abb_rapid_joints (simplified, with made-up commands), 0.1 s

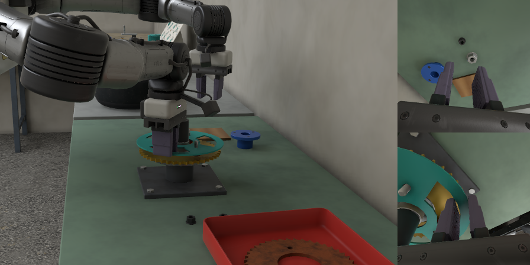R joints 76 52 -91 121 76 -85 -87, 426 -217 103, -1 -1 -100, -39 -92 1, 17. L joints 87 21 -93 92 87 -86 -41, 534 45 162, 0 0 -100, -93 38 0, 30. Torso joints 372. Base. Camera 419 -1238 418, 7 96 -27, 100 -6 3
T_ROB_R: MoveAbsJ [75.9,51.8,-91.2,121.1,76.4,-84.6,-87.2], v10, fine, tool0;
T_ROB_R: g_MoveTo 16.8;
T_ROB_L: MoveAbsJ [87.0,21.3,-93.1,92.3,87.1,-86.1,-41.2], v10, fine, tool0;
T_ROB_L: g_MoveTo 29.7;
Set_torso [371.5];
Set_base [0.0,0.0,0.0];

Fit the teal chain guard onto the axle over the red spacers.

T_ROB_R: g_MoveTo 33.8;
Set_base [0.0,0.2,0.0];
